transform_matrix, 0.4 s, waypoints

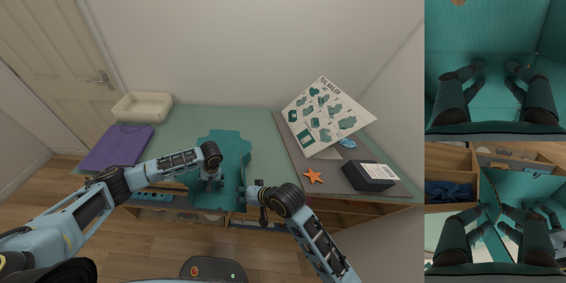R 377 -97 61, 40 32 -86, -21 94 26, 10, tips 19 -16 129, 19 10 127, -19 11 127, -19 -15 128. L 430 41 18, 1 0 -100, 0 100 0, 35, tips 19 25 131, 19 -26 131, -19 -27 131, -19 25 131. Base. Camera 130 9 616, 68 6 -73, 9 -100 0
right matrix: -0.889 -0.214 0.404 0.377 -0.079 0.943 0.324 -0.097 -0.450 0.256 -0.855 0.061; gripper: 0.010; thumb: 0.019 -0.016 0.129; index: 0.019 0.010 0.127; middle: -0.019 0.011 0.127; ring: -0.019 -0.015 0.128
left matrix: -1.000 -0.001 0.009 0.430 -0.001 1.000 0.001 0.041 -0.009 0.001 -1.000 0.018; gripper: 0.035; thumb: 0.019 0.025 0.131; index: 0.019 -0.026 0.131; middle: -0.019 -0.027 0.131; ring: -0.019 0.025 0.131
base: 0.000 0.000 0.000

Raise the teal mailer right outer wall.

right matrix: -0.944 -0.058 0.325 0.365 0.125 0.847 0.516 -0.131 -0.305 0.528 -0.793 0.062; gripper: 0.016; thumb: 0.019 -0.017 0.130; index: 0.019 0.015 0.130; middle: -0.019 0.015 0.130; ring: -0.019 -0.019 0.130
left matrix: -1.000 0.000 0.004 0.429 0.000 1.000 -0.004 0.040 -0.004 -0.004 -1.000 0.008; gripper: 0.039; thumb: 0.019 0.026 0.131; index: 0.019 -0.029 0.132; middle: -0.019 -0.029 0.132; ring: -0.019 0.026 0.131
